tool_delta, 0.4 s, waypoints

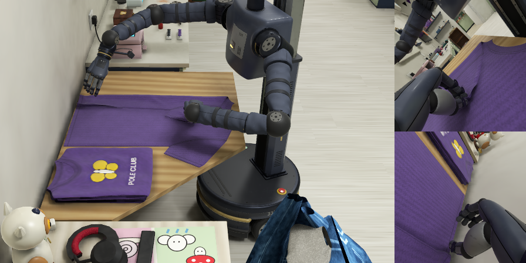R -407 1028 1771, -35 94 -1, -6 -3 -100, 40, tips 15 19 125, 21 74 126, 4 74 125, -13 75 121, -28 77 109. L 14 1106 1676, -10 91 39, -12 38 -92, 0, tips 16 -41 125, 21 -54 126, 7 -47 125, -13 -47 122, -27 -49 109. Base. Camera 1859, 1 57 82, 100 -2 0

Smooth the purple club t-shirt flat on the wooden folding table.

R500500500500500500501t501500500i500501500m500500500r500499500l500500500 L506506499509500504500t504462480i497522489m497510495r500500500l500500500 B500500500
